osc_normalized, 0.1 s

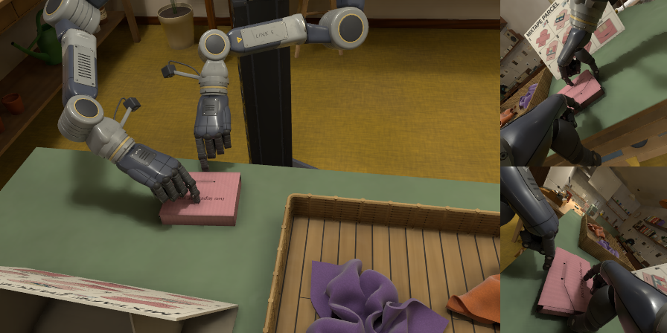R 493 -288 35, 12 19 -97, 51 83 23, 49, tips 15 3 124, 15 89 126, 6 43 74, -10 40 66, -21 39 59. L 375 -211 23, 8 -2 -100, -96 25 -9, 59, tips 15 3 124, 15 -97 125, 6 -44 74, -10 -40 66, -21 -39 60. Base. Camera 1084 -184 661, -71 6 -70, 16 98 -8

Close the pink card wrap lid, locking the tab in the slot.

[0.000, 0.000, 0.000, 0.000, 0.000, 0.000, 0.02, 0.000, 0.000, 0.000, 0.000, 0.000, 0.000, 0.000, 0.000, 0.000, 0.000, 0.000, 0.000, 0.000, 0.000, 0.000, 0.000, 0.000, 0.000, 0.000, 0.000, 0.000, -0.24, 0.000, 0.000, 0.000, 0.000, 0.000, 0.000, 0.000, 0.000, 0.000, 0.000, 0.000, 0.000, 0.000, 0.000, 0.000, 0.000, 0.000, 0.000]
